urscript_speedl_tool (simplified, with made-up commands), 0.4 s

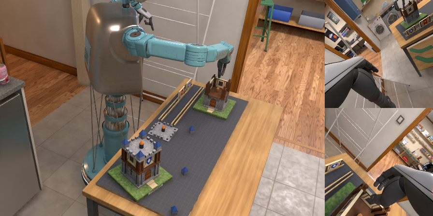R 388 864 1601, -1 100 0, 39 0 92, 21, tips 15 29 125, 24 65 126, 6 65 125. L -53 825 2112, 0 100 0, -100 0 7, 64, tips 15 8 124, 15 -100 126, 6 -43 74. Base. Camera 1059, 4 57 82, 100 -7 0

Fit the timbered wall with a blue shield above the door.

right: speedl(in_tool([0.127, 0.042, -0.030, 0.00, -0.02, -1.05]), a=5)
right: rq_move(198)
right: set_thumb([0.000, 0.000, 0.000])
right: set_index([0.000, 0.000, 0.000])
right: set_middle([0.000, 0.000, 0.000])
left: speedl(in_tool([0.000, 0.000, 0.000, 0.00, 0.00, 0.00]), a=5)
left: rq_move(85)
left: set_thumb([0.000, 0.000, 0.000])
left: set_index([0.000, 0.000, 0.000])
left: set_middle([0.000, 0.000, 0.000])
set_base([0.000, 0.000, 0.000])
